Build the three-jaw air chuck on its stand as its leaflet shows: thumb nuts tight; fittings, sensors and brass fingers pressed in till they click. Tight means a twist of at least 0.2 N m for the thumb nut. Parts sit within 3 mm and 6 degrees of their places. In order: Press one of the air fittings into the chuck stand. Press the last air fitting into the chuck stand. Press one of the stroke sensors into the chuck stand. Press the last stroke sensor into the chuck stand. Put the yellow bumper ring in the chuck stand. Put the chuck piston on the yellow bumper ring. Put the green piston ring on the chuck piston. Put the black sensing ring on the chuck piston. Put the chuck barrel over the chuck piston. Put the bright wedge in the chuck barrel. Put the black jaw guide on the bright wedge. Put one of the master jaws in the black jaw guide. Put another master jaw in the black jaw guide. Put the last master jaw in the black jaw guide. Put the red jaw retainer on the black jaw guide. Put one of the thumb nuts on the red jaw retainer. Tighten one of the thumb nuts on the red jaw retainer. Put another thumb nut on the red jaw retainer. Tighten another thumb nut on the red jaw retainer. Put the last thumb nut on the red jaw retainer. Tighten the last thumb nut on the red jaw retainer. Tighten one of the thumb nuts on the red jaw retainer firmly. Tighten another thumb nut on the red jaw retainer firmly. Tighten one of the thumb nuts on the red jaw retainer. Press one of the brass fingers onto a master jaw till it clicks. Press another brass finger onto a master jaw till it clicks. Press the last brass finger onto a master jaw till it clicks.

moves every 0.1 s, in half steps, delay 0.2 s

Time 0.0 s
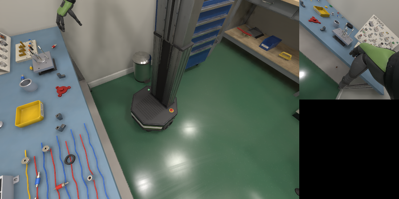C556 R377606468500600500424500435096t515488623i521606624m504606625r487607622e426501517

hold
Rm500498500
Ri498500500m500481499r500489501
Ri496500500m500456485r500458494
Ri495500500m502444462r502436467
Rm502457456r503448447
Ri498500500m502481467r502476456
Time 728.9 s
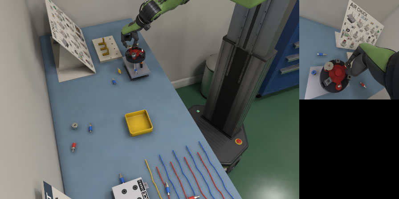C549 R472694507499600498402500521012t514528624i515566625m506545569r490542562e538655564

Rt489501500i510500500
Rt484505500i514495500
Rt486508500i513493500
Rt493509500i506492500
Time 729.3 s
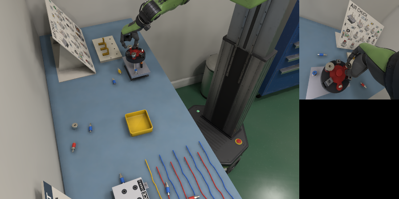C549 R472694506499600498402500521015t509526624i522568625m506545569r490542562e538655564

Rt498512499i499491499
Rt503513498i494489498
Rt508507499
Rt508506499i495494498
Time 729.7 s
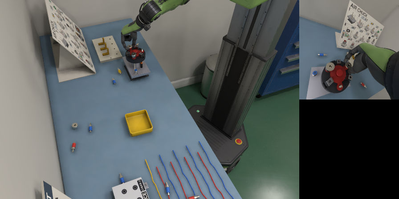C549 R472693506499600498402500522001t501536625i530558625m506545569r490542562e538655563

Rt508505499i495494497
Rt509505499i494495497
Rt511505498i494495497
Rt512506498i493494497
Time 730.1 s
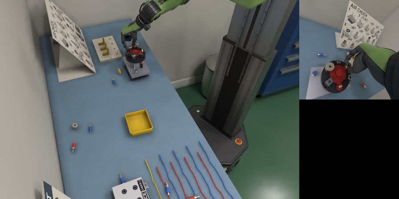C549 R472694506499600498402500521002t503535624i527559625m506545569r490542562e538655564

Rt513506498i493494498
Rt513508498i494493498
Ri495492498
Rt508508498i498491497
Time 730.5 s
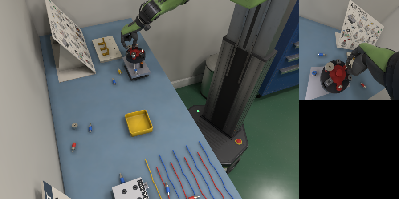C549 R472694506499600498402500521007t507532624i520563626m506545569r490542562e538655564

Rt507503499i499495498
Rt506495500i499503499
Rt506493501i499506500
hold
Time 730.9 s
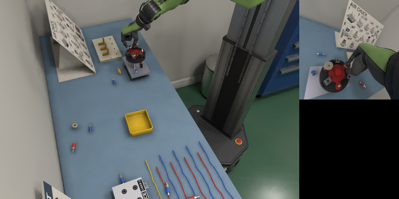C549 R472694507499600498402500521007t510532624i515564625m506545569r490542562e538655564

Rt501497500i500503500
Ri501501500
Rt499499500
Rt500501500i499500500
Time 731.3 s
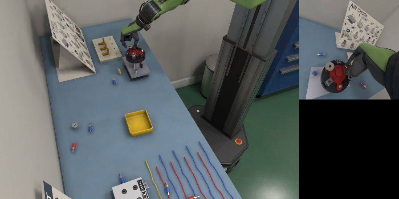C549 R472693506499600498402500521016t515526624i515569625m506545569r490542562e538655563

Rt500499500i499500500m500500502r500499502
Rr500499504
Rt500497500i500502500m500500502r500499504
Rm500500502
R500502500i500501500
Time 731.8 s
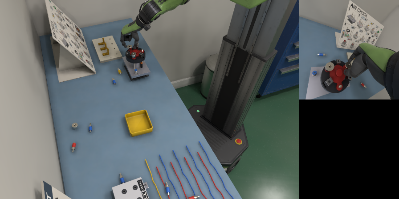C549 R472693506499600498402500521017t515525624i515569625m506544571r490541564e538655564

Rm500500502
hold
hold
R500502500m500499501
hold
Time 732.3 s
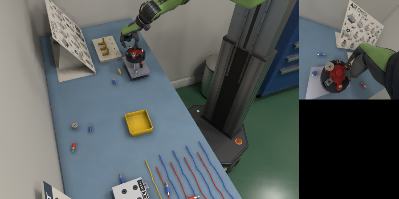C549 R472694506499600498402500521020t515523624i515571625m507544573r490541566e538655564

hold
R502502500500500500500
hold
R500502500
hold
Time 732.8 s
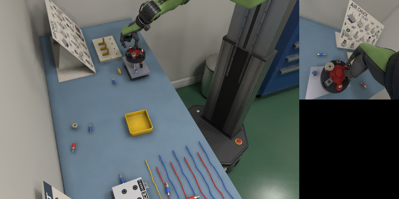C549 R472694506499600498402500521019t515523624i515571625m507543574r490541566e538655564

hold
hold
R500502498
hold
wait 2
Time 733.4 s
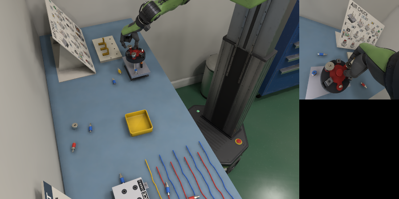C549 R472695506500600498402500521019t515523624i515571625m507543574r490541566e539655563

hold
R500498500
R502496500
R502496500
R500496500
R500496500
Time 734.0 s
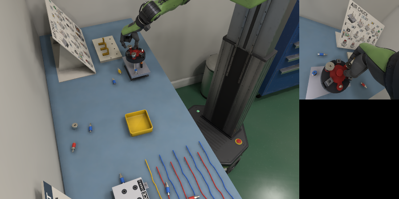C549 R472694506499600498402500521019t515523624i515571625m507543574r490541566e538655563

R500496498
hold
hold
hold
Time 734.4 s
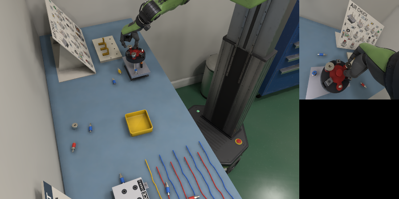C549 R472694506499600498402500521019t515523624i515571625m507543574r490541566e538655563

Rt500505500i500496500
hold
Ri500496500
Rt500504500i500496500
Rt500504500i500496500
Rt500504500i500495500
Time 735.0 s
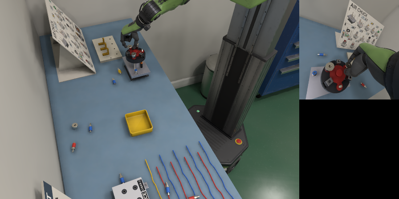C549 R472694506499600498402500521012t515528624i515566625m507543574r490541566e538655563

Rt500501500i500498500
Rt500506498i501494498m500500499r500500499
Rt501511497i502489497m500500497r500500497
Rt501513496i502488496
Ri502487496m500500497r500500497
Rm500500497r500500497
Rm500500497
Rm500500497r500500497
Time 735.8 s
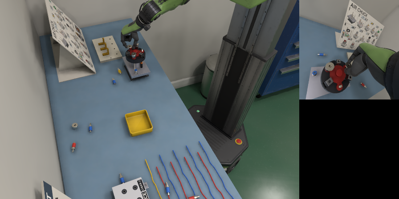C549 R472694506499600498402500521009t515530624i515564625m507543571r490541563e538655563

hold
Rm500500497r500501497
hold
Rm500500497r500501497
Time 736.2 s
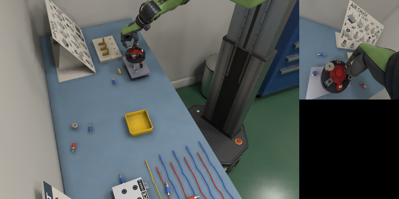C549 R472694506499600498402500521009t515530624i515564625m507543567r490541559e538655563

hold
hold
Rt501506499i501494499
Rt500501500i500499500m500500501r500500501
Rt500498500i500502500
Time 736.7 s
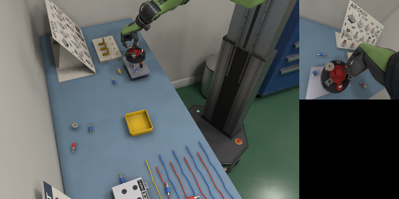C549 R472694506499600498402500521011t515529624i515565625m507543565r490542556e538655563

Rt500497500i500503500
Rt500496500i500503500
Ri500503500
Rt500497500m500500504r500499504
Ri500502500m500500506r500499505
Rm499500506r500499506
Rm499500505r500499505
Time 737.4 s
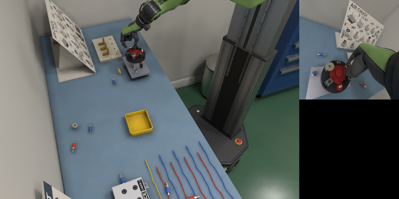C549 R472694506499600498402500521017t514525624i515569625m507543566r490542558e538655563

Rt501499500m500500502
R500498500m500500502r500500502
Rr500500501
hold
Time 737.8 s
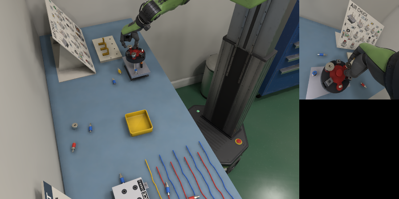C549 R472694506499600498402500521019t515523624i515571625m506543573r490540565e538655563

Rm500501501
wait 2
R500480500500508500500
R496460500500514500500t500497500i500503500
R472448492502516502500
R446446486504512502500
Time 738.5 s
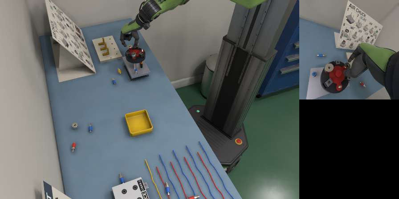C549 R472691506499600498403500525019t515523624i515571625m506544574r490540566e537655563

R428440482506510502500
R424436484506508502500
R424434484504508504500
R424432486502506502500
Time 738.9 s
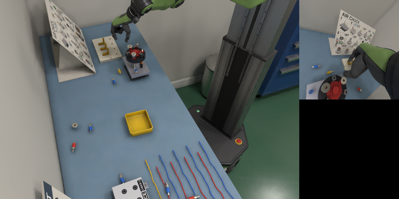C549 R458677503497600501406497534024t515520624i516573625m506544574r490540566e524654551

R424434486502504500500
R422436486502502500500
R416448486
R410458488500496500500
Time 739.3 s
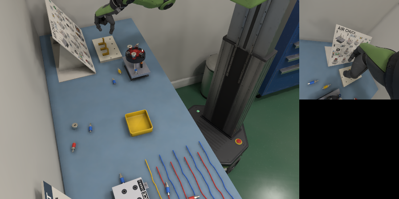C549 R444665500497600503407496537024t515520624i516573625m506544574r490540566e514650542

R406474488500492500500
R402484488498490500500
R406492488498488498500
R410494488498486500500
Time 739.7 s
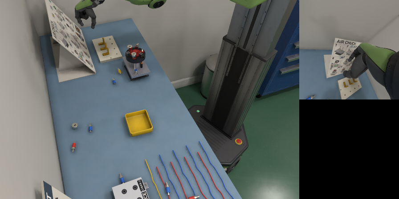C549 R422657496498600502406498533024t515520624i516573625m506544574r490540566e500639528

R420496488498486500500
R426496488498486500500
R438496488498486502500
R450496486498486502500
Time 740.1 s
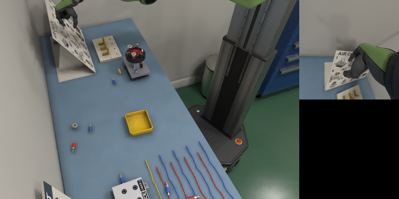C549 R404656494501600501403500524024t515520624i516574625m506544574r490540566e492628518

R462498486498488502500
R472498488498490502500
R478498492500492502500
R484496494500494500500
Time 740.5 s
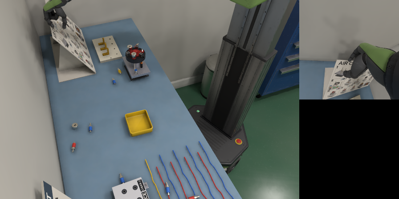C549 R396655491500600500401500516024t515520624i516574625m506544574r490540566e489621514

R492498496
hold
R500500498500500502500
hold
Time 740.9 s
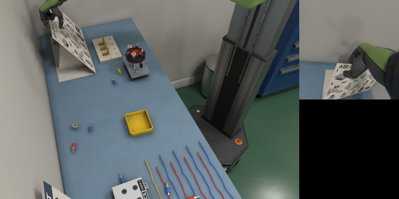C549 R393655490501600500401501512024t515520624i516574625m506544574r490540566e487615511

R500500500
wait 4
R500498502
hold
R500500500
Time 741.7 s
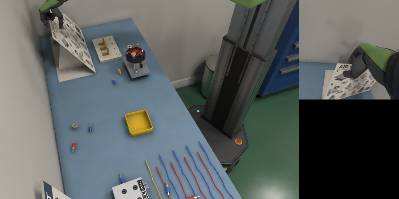C549 R393655490500600500401500512024t515520624i516574625m506544574r490540566e487616511

hold
B500500503
B500500515
B500500532
R500498494 B500500549
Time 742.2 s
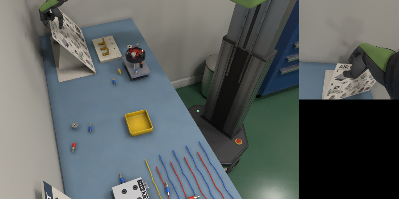C549 R393655489500600500401500512024t515520624i516574625m506544574r490540566e487616511

R502500492 B500500560
B500500567
R504500498 B500500570
R502498500500500500500 B500500568
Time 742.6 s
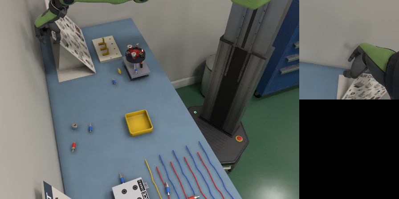C549 R397655457500600500400500497024t515520624i516574625m506544574r490540566e487615496

B500500561
B500500550
R498498502 B500500535
R498500504 B500500518
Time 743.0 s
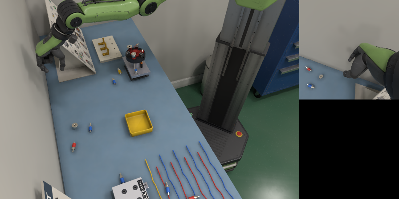C549 R411655418500600500403500478024t515520624i516574625m506544574r490540566e491616472

hold
R496500506
hold
hold
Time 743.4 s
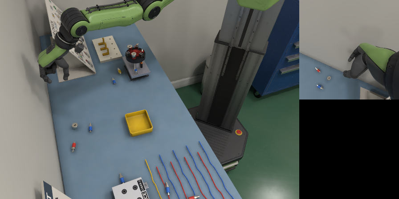C549 R415655409500600500404500473024t515520624i516574625m506544574r490540566e493616465

hold
hold
hold
hold
